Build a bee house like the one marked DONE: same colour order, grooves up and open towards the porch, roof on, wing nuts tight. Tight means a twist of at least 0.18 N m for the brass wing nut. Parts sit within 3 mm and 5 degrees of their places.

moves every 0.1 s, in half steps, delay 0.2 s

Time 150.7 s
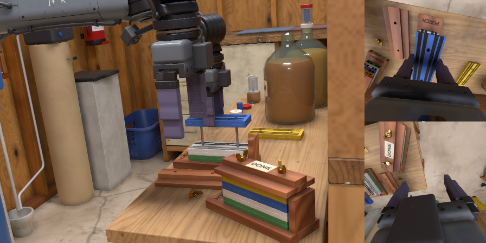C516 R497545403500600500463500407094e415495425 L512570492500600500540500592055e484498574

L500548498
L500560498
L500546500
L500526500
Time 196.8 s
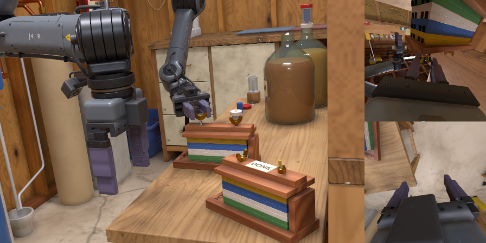C516 R471563400500600500463500407094e406504452 L504564494518500402598499518029e505497603

hold
L498500499498500499500
L498504499
L500508498
L500510500
L500510502
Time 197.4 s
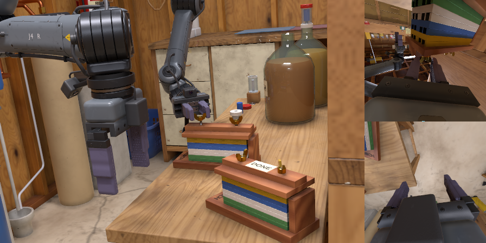C516 R471563400500600500463500407094e406504452 L504565493518499402598498518029e504498602

L500500500500500500500
hold
hold
hold
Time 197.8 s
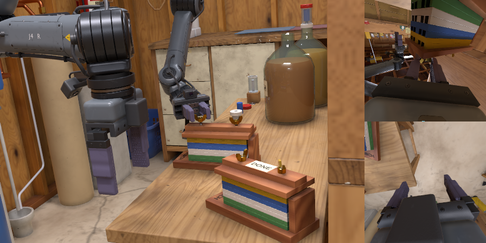C516 R471563400500600500463500407094e406504452 L504565493518498402598498518029e503498601

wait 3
L502502500502500500500
L501504498
L501504498
L502504500
L502504501
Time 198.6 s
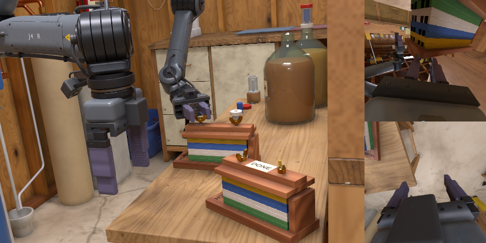C516 R471563400500600500463500407094e406504452 L504566493518499402598498518029e504498602

L502504501
L501504504
hold
L499506504
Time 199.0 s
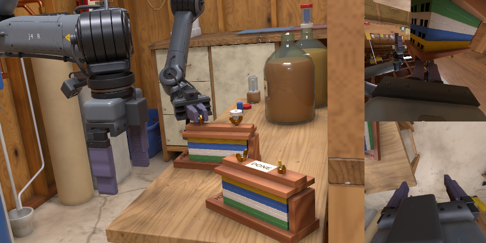C516 R471563400500600500463500407094e406504452 L504566493518499402598498518013e504499601

L497506505
hold
L495506503
L493506504
L492506502
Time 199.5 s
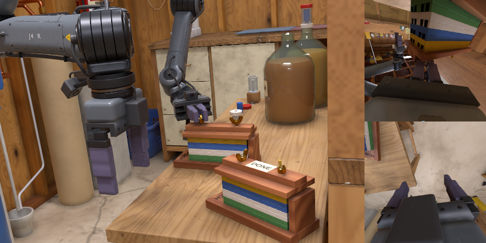C516 R471563400500600500463500407094e406504452 L504566494518498402598498518012e503499601

hold
L492506500
L493506497
hold
L496506499
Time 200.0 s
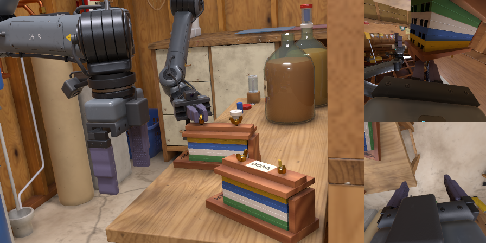C516 R471563400500600500463500407094e406504452 L504566493518498402598498518012e503499601

L496504501
hold
hold
L500500500500500500500
